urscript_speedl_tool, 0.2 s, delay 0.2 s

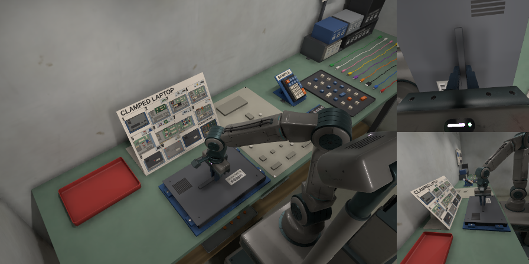R 49 928 628, 0 100 0, -60 0 80, 13. Base. Camera 986, -1 73 68, 100 2 0

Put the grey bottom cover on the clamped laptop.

speedl(in_tool([0.000, 0.000, 0.031, 0.03, 0.01, -0.01]), a=5)
rq_move(255)
set_base([0.000, 0.000, 0.00])
